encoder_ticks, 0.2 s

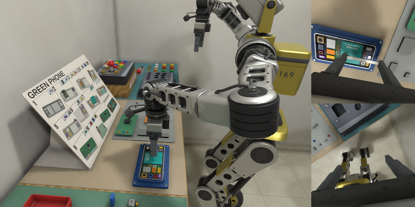R joints 124 50 -91 125 -57 98 -103, 299 -165 272, 0 0 -100, 0 -100 0, 110. L joints 103 91 -116 122 83 -79 50, 317 384 43, 1 -1 -100, 30 -95 1, 80. Torso joints 413. Base. Camera 118 894 496, 32 -82 -47, -93 -37 2
3464,2620,1018,3471,1402,3164,878,110,3223,3078,729,3440,2995,1150,2614,80,413,0,0,2048

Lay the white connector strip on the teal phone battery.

3464,2620,1018,3470,1402,3165,878,110,3212,3129,736,3427,2985,1146,2554,71,413,0,0,2048
